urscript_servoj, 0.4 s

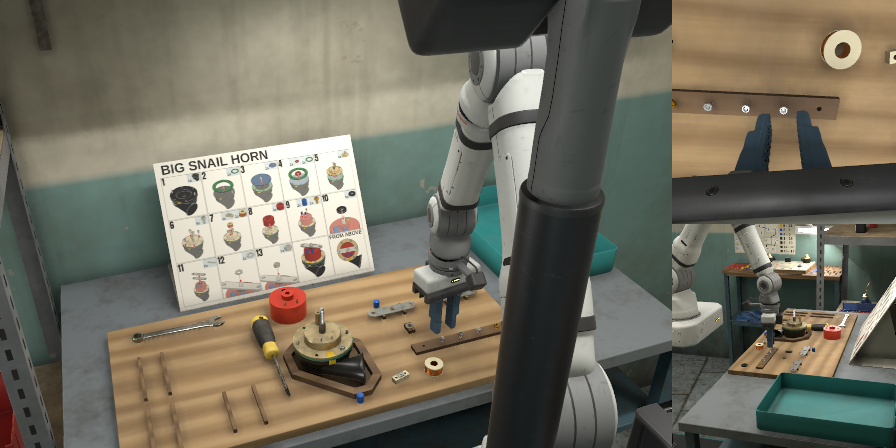R joints 13 30 124 1 27 -21, 475 -96 926, 0 1 -100, -13 99 1, 22. Torso joints 565. Base. Camera -400 420 1704, 82 -29 -50, -34 -94 -1
servoj([0.2287, 0.5154, 2.1690, 0.0095, 0.4628, -0.3696])
rq_move(204)
set_torso([0.565])
set_base([0.000, 0.000, 0.0000])

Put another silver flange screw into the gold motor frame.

servoj([0.2288, 0.5692, 2.1732, 0.0022, 0.4038, -0.2594])
